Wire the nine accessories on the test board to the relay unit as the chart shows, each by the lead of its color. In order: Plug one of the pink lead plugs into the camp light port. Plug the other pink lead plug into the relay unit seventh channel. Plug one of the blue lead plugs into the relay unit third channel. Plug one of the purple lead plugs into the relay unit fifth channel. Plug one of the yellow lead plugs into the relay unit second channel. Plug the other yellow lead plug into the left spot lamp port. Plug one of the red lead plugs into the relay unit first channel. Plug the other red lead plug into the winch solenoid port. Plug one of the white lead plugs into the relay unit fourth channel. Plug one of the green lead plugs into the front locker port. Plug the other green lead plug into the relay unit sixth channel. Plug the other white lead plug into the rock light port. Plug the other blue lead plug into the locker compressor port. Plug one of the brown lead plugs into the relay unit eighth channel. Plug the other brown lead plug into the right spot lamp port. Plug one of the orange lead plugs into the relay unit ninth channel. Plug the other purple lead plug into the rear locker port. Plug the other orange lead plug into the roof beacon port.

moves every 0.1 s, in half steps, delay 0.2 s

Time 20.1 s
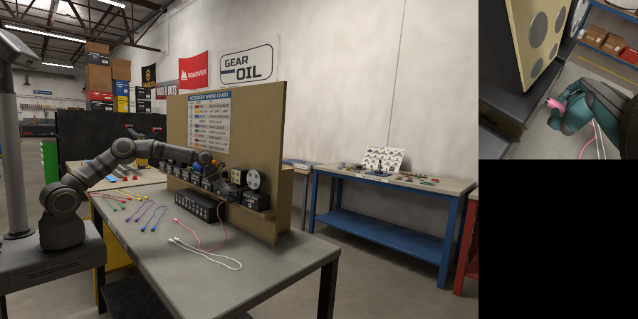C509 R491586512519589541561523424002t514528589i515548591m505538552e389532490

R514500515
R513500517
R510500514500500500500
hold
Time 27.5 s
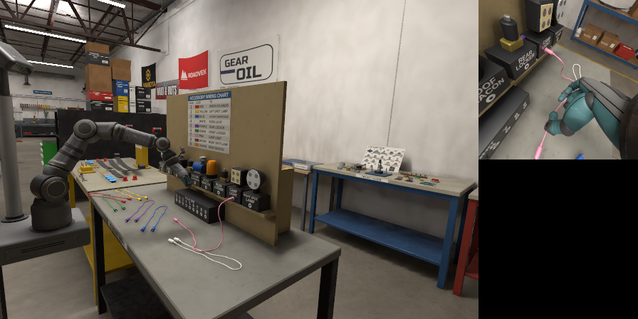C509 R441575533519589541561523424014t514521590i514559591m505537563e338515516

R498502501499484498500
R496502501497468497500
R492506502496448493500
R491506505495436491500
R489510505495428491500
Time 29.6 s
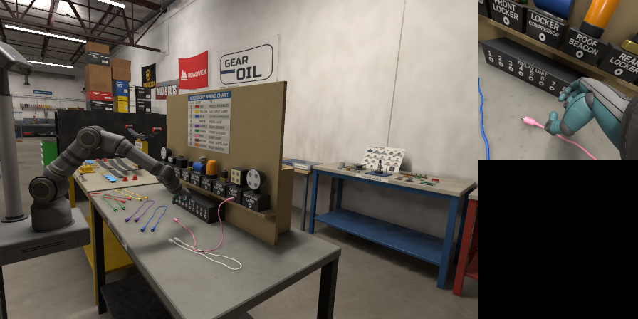C509 R432601537473591532579502562014t514521590i514559591m505537563e358521493

R500536500
hold
hold
R500502500
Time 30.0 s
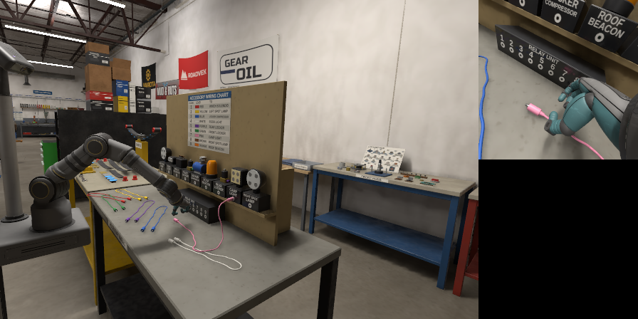C509 R431613537472591530572500569014t514521590i514559591m505537563e364527491

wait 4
R498500501
hold
hold
hold
R486514518
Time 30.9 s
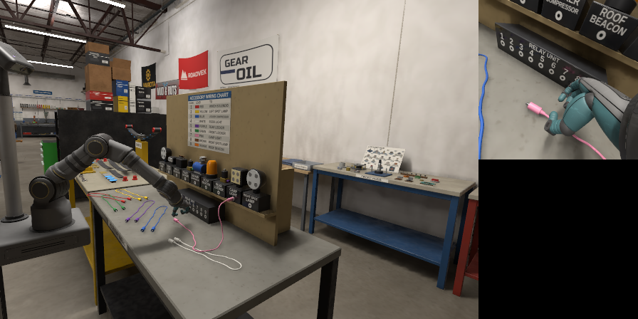C509 R431614537472591529572500569014t514521590i514559591m505537563e364527491

R472530534
R466544542
R467550538
R478550525
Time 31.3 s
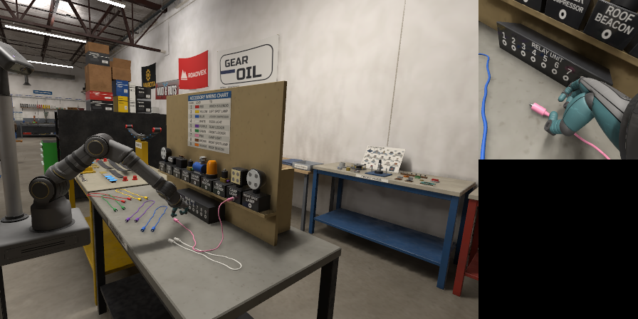C509 R429616540472591529572500569014t514521590i514559591m505537563e364527492

R488546516
R494534508
hold
R500508500
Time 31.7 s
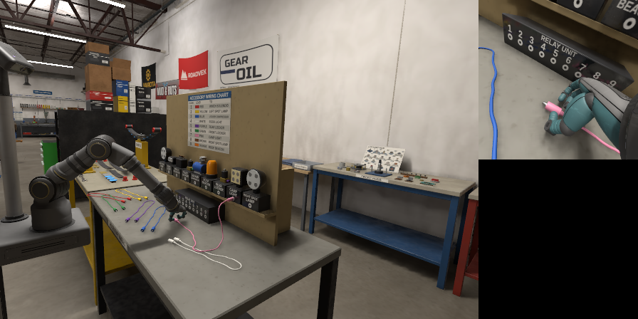C509 R426623544472591529572500569014t514521590i514559591m505537563e366529492

Rt500502500i500498500
Rt500505500i500496500
hold
Ri500496500
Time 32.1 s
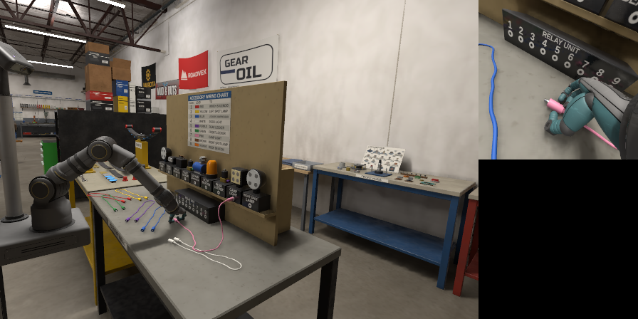C509 R425625544472591529572500569013t514522590i514558591m505537563e367530492

Ri500496500
Ri500496500
Rt500502500i500495500
Ri500495500
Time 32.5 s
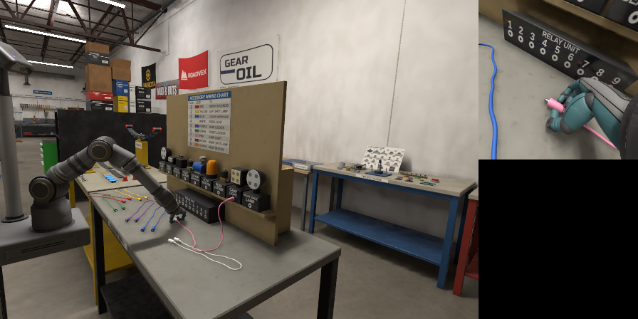C509 R425625544472591529572500569006t514526590i515553591m505536563e367530492

Rt500498500i500499500
Rt501504498i501495497m500500499
Rt501510495i502491494m500500497
Rt502515493i503487492
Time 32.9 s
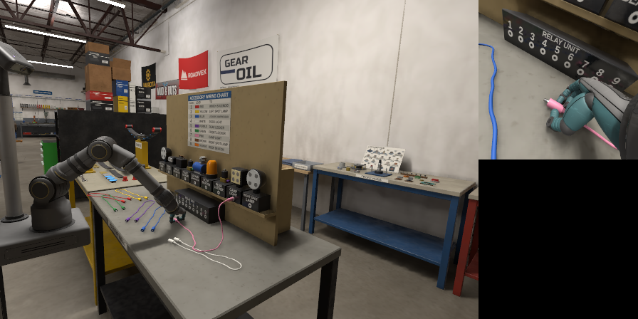C509 R425625544472591529572500569005t514525590i515551592m505536563e367530492

Rm500500497
Rt502514493i503487493m500500497
hold
R500496500t502514493m500500497
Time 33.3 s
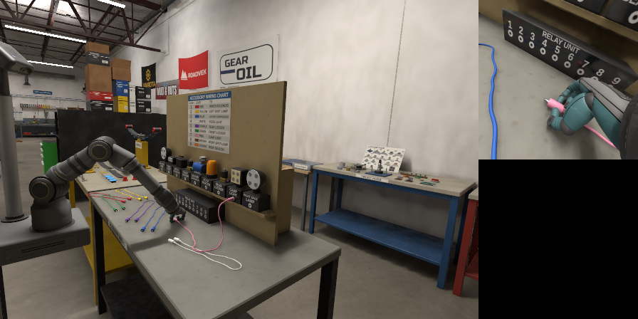C509 R425625544472591529572500569002t514528590i515549590m505536559e367530492

R500476500t502515492i503486492
R500452500
R500418500m500500498
R500392500
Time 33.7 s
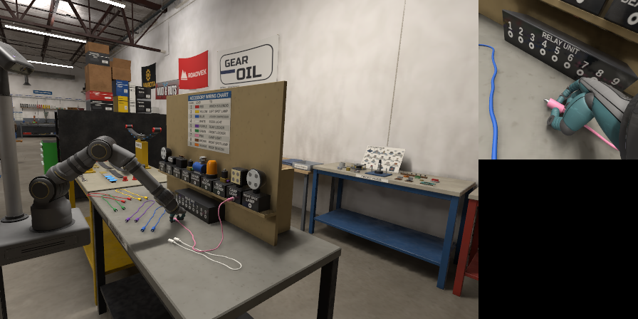C509 R425624544472591529572500569002t515528590i515549591m505536556e367530492

R498378499495510503500
R495378495489522507500m500501498
R492410492483538513500
R489446489477550516500
